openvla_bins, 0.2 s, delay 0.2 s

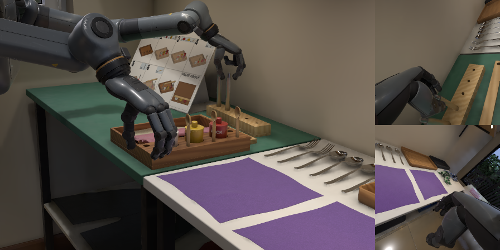R -74 37 944, -1 96 28, 88 15 -45, 55, tips 16 11 124, 27 82 125, 6 83 125, -16 83 121. L 133 -161 1632, 2 95 31, -100 3 -1, 24, tips 17 -27 124, 25 -67 124, 6 -67 124, -13 -41 66. Base. Camera 1264, 2 -96 -29

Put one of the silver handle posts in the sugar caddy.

128 128 128 128 128 128 148 128 128 128 128 128 128 128 128 128 128 128 128 128 133 129 128 128 128 63 128 128 128 128 128 128 128 128 128 128 128 128 128 128 128
